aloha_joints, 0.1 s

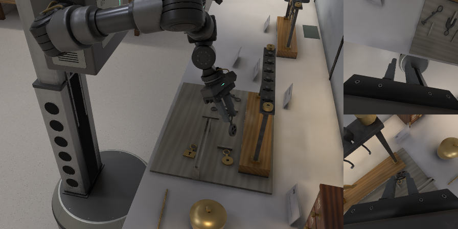R joints 112 8 -128 111 -69 -17 36, 569 -174 948, 48 -23 -85, -44 -90 0, 27. L joints 125 50 -127 139 -68 8 -8, 375 330 981, 0 0 -100, -1 -100 0, 24. Torso joints 727. Base. Camera 578 -1038 1647, -17 75 -64, 97 23 1
[2.186, 0.879, -2.218, 2.419, -1.191, 0.139, -0.137, 0.22, 1.955, 0.143, -2.229, 1.937, -1.210, -0.304, 0.629, 0.24, 0.727, 0.000, 0.000, 0.000]

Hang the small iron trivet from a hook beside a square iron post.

[2.185, 0.879, -2.218, 2.418, -1.191, 0.139, -0.138, 0.22, 1.938, 0.090, -2.324, 2.037, -1.228, -0.722, 0.619, 0.22, 0.727, 0.000, 0.000, 0.000]
